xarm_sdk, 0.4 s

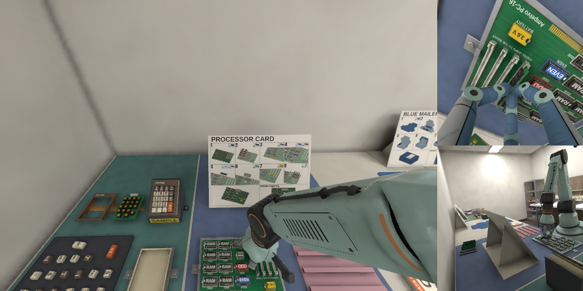R 290 85 36, 10 -3 -99, -1 100 -3, 0, tips 0 -7 144, 4 6 145, -5 6 143. Base. Camera 70 207 601, 83 -3 -56, -4 -100 0
arm.set_servo_cartesian([290.3, 85.1, 36.5, -178.5, 5.9, -179.3])
arm.set_gripper_position(0)
arm.move_thumb(0.0, -7.0, 144.3)
arm.move_index(3.7, 5.7, 145.2)
arm.move_middle(-5.4, 6.0, 142.9)
base.move(0.0, 0.0, 0.0)

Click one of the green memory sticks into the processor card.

arm.set_servo_cartesian([289.2, 85.0, 31.1, -178.3, 5.7, -179.3])
arm.set_gripper_position(185)
arm.move_thumb(0.0, 15.2, 129.2)
arm.move_index(-22.6, -12.6, 119.5)
arm.move_middle(18.5, -10.4, 122.4)
